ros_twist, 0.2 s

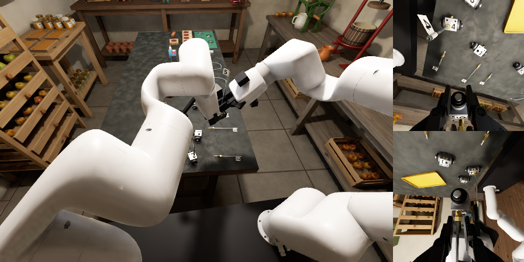R 420 -169 251, -5 76 -65, -100 -8 -2, 20. L 399 -117 213, 8 -23 -97, 94 34 0, 26. Camera -26 -10 661, 63 -8 -77, -13 -99 0

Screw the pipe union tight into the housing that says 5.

right_twist: {linear: {x: 0.018, y: 0.005, z: 0.002}, angular: {x: -0.03, y: -0.02, z: 2.10}}
right_gripper: {position: 0.020}
left_twist: {linear: {x: 0.001, y: 0.000, z: 0.000}, angular: {x: 0.00, y: 0.00, z: 0.00}}
left_gripper: {position: 0.000}
